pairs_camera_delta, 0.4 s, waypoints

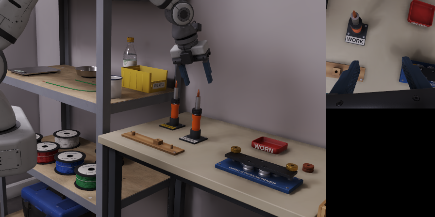R 111 -91 1192, 29 84 45, 89 -6 -46, 66. Base. Camera 449, 5 -97 -26

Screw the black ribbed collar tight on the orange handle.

done
